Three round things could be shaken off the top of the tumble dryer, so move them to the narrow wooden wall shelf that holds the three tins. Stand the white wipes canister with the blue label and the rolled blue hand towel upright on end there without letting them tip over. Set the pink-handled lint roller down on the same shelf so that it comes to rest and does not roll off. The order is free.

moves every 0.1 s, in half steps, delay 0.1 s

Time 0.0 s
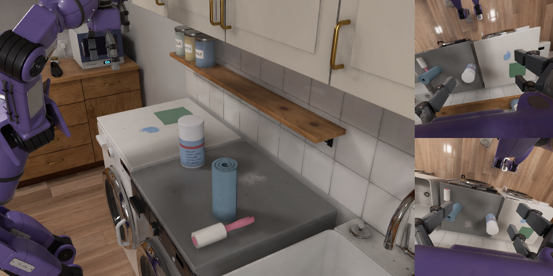C528 R424588539500600500453500588128e391561470 L416581628500600500453500588128e349560660

hold
R514508498502500496500e515512492
R535518490505500491500e527526479
R560530483508500485500
R579540479510500481500
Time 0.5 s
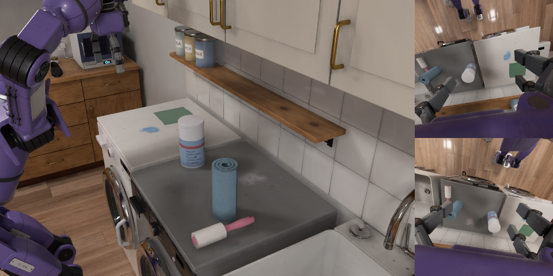C528 R429590538505600502453500588128e394564468 L416581628500600500453500588128e349560660

R589546476513500479500
R593546477513500477500
R595548477511500475500
R593548477511500475500
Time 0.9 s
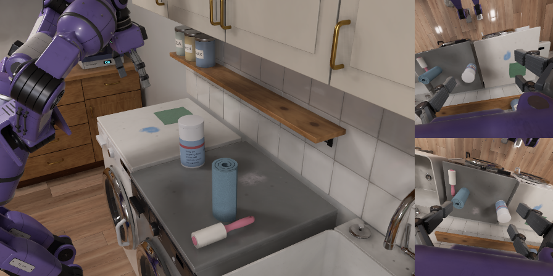C528 R449600533521597511453500588128e403577459 L416581628500600500453500588128e349560660

R591550477513500473500
R591554477513500473500
R587562478513500473500e591672501
R583568480513500473500e553660498
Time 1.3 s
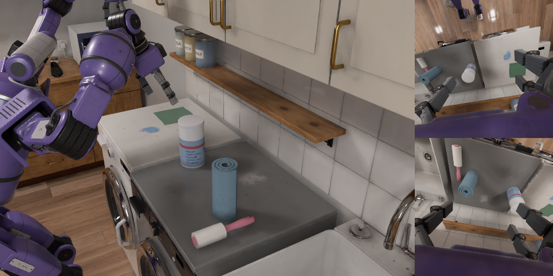C528 R469612528538590521453499588128e419604452 L416581628500600500453500588128e349560660

R575574477513500471500e510636485 Le500498498
R567576476513502471500e481626474
R559582475514502469500e470632480
R555590478514500469500
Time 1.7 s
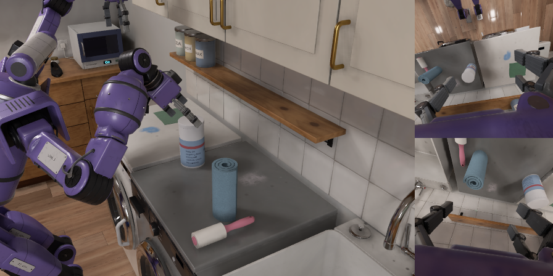C528 R485628523556577530453499588128e424635450 L416581628500600500453500588128e349559660

R547596481516500470500
R534598484515500472500
R522600484515502472500
R514602486513502471500e389606489
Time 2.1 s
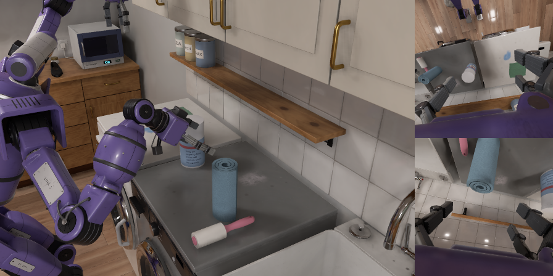C528 R494649519571559539452499588128e413668449 L416581628500600500453500588128e349559660

R506604487513500471500e372566473
R497602488513500473500e371542470
R489598491513500475500e382524474
R485594494513500477500e400508478
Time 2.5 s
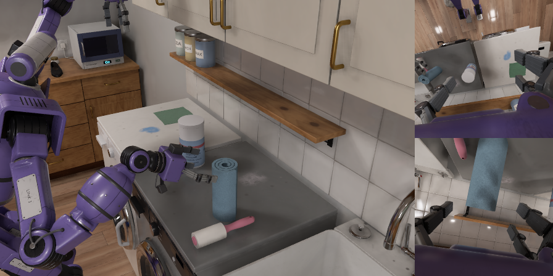C528 R495672516581539543453500588128e388685445 L416581628500600500453500588128e349559660

R487578494510500483500e427502483
R488556497507500489500e455498491
R492532499505500495500e476498495
R496512500
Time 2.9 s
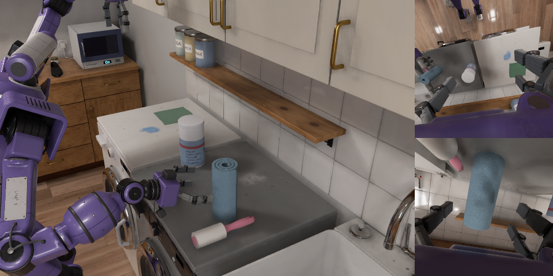C528 R492687515585526545453500588128e371686442 L416581628500600500453500588128e349559660

hold
hold
R502500500
hold
hold
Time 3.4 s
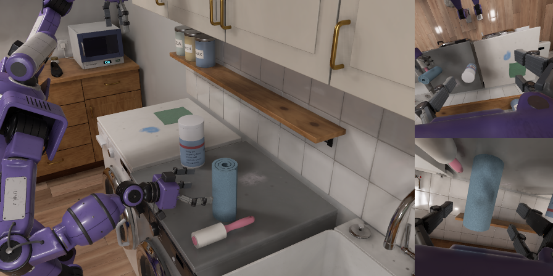C528 R492687515585526545453500588128e370686442 L416581628500600500453500588128e349559660

R502500500
hold
hold
R504500502
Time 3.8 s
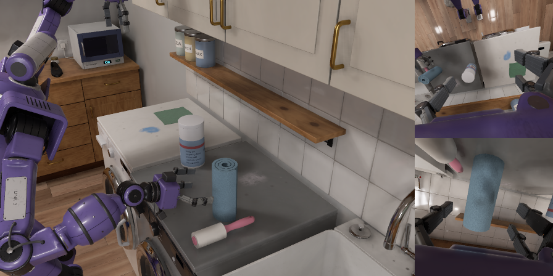C528 R492687515585526545453500588128e370686442 L416581628500600500453500588128e349559660

R519504510
R536508518
R551510526
R559512529
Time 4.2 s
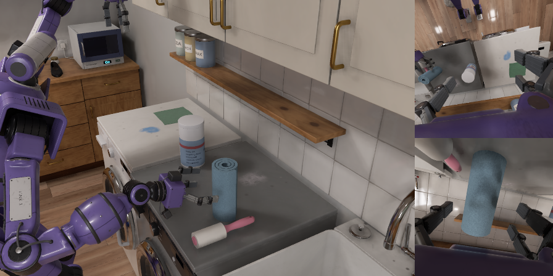C528 R498688518585526545453500588128e375687444 L416581628500600500453500588128e349559660

R559514531
R555512529
R544508523
R530506516
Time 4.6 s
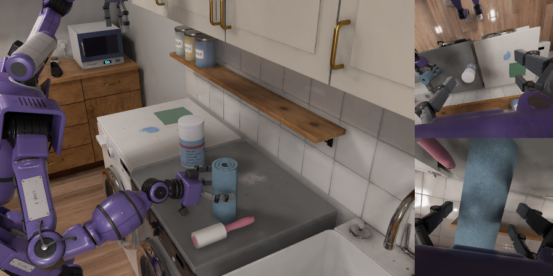C528 R511691525585526545453500588128e388690450 L416581628500600500453500588128e349559660

R515504508e516496504
hold
hold
R500500500500500498460
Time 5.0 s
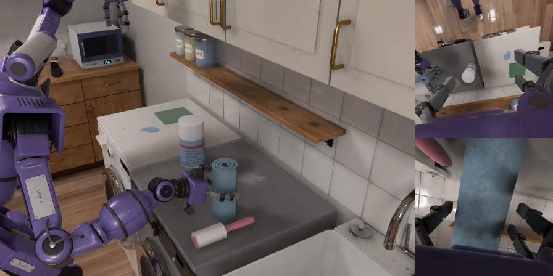C528 R513692526585526546453500588128e392690452 L416581628500600500453500588128e349559660

R500500500500500498460
R500500500500500500460
hold
R500498500500500500460
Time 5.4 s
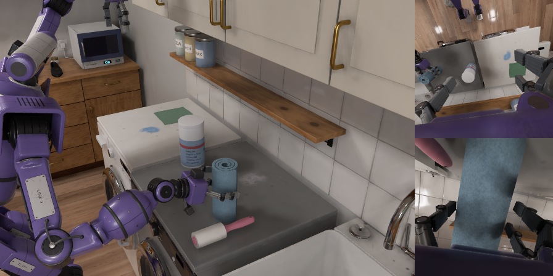C528 R513692526585526546453500588110e392691452 L416581628500600500453500588128e349559660

R500500500500500500467
R500500500
hold
hold
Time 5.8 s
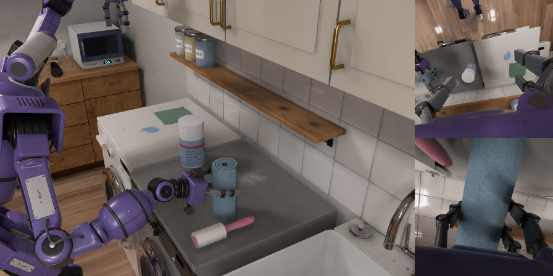C528 R513692526585526546453500588083e392690452 L416581628500600500453500588128e349559660

hold
hold
hold
hold
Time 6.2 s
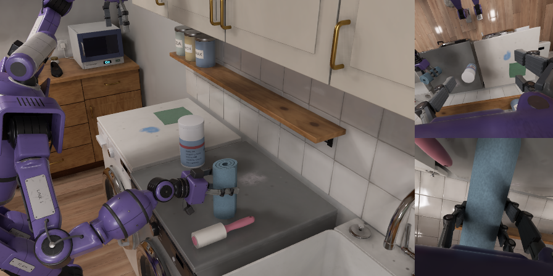C528 R513691526585526546453500588070e392690452 L416581628500600500453500588128e349559660

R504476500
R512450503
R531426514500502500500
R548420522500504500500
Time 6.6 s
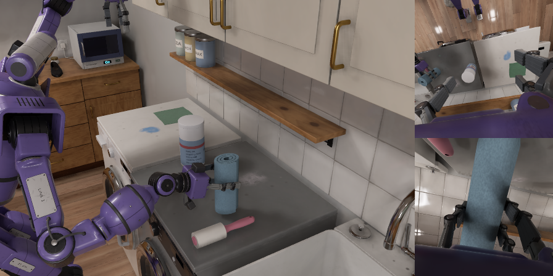C528 R515685527585526545453500588069e395688451 L416581628500600500453500588128e349559660

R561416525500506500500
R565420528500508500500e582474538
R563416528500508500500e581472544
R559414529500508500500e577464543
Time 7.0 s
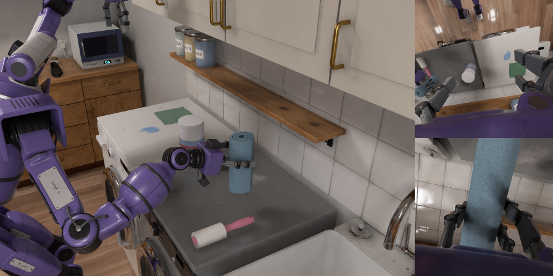C528 R529667533587526541458500591069e411682457 L416581628500600500453500588128e349559660

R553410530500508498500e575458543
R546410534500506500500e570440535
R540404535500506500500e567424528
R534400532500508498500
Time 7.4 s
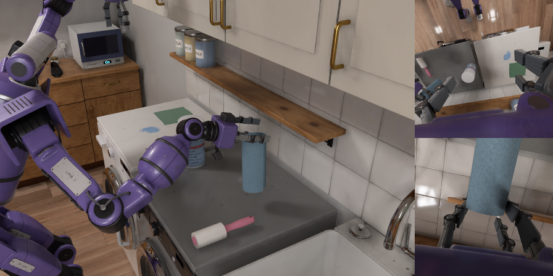C528 R540647540589526536462500593069e428671466 L416581628500600500453500588128e349559660

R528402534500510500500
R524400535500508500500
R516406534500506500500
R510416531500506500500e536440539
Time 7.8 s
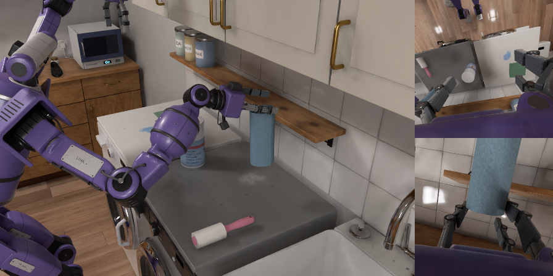C528 R547625547592526530469500595069e441657475 L416581628500600500453500588128e349559660

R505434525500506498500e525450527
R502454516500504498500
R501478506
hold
